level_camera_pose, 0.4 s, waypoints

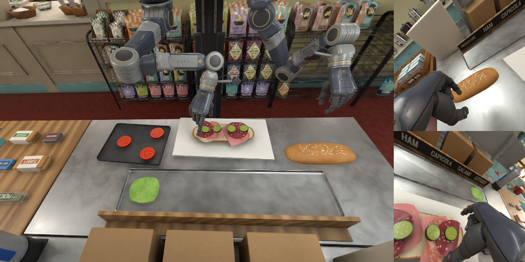R 4 533 523, 0 100 0, -46 0 -89, 69, tips 16 -11 123, 15 103 124, 6 44 74, -9 41 66, -21 39 60. L 446 461 517, -1 100 0, -4 0 100, 18, tips 15 -24 124, 15 -69 125, 6 -43 74, -10 -40 66, -21 -39 60. Base. Camera 617, -4 74 67, 100 5 0
R501633381500600500454500411069t500500500i500500500m500500500r500500500l500500500 L612615379499600500496500600018t500500500i500500500m500500500r500500500l500500500 B500500500

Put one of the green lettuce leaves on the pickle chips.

R500631380500600500455500411058t499510501i500491500 L611615379499600500496500600017
